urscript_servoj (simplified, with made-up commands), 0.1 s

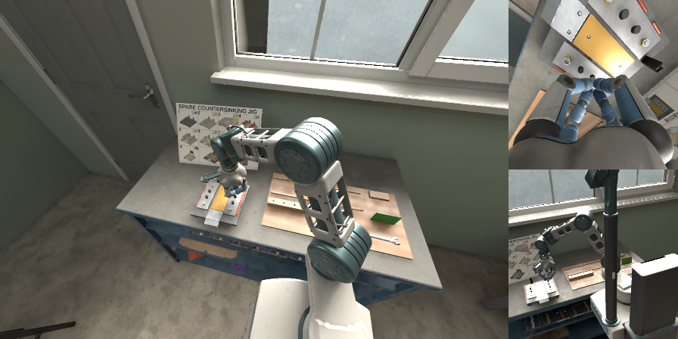R joints -9 -53 24 101 6 52 63, 441 370 97, 8 1 -100, 99 -10 8, 6, tips 0 -13 158, 13 0 158, 0 13 158, -13 0 158. Torso joints 577. Base. Camera 17 182 728, 65 16 -74, 24 -97 0
servoj([-0.1492, -0.9224, 0.4214, 1.7679, 0.1037, 0.8992, 1.0929])
rq_move(245)
set_thumb([0.000, -0.013, 0.158])
set_index([0.013, 0.000, 0.158])
set_middle([0.000, 0.013, 0.158])
set_ring([-0.013, 0.000, 0.158])
set_torso([0.577])
set_base([0.000, 0.000, 0.0000])

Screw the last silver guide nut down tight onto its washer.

servoj([-0.1301, -0.9468, 0.4318, 1.7507, 0.0911, 0.9184, 0.6701])
rq_move(247)
set_thumb([0.000, -0.013, 0.157])
set_index([0.012, 0.000, 0.158])
set_middle([0.000, 0.012, 0.157])
set_ring([-0.012, 0.000, 0.158])
set_base([0.000, 0.000, 0.0002])
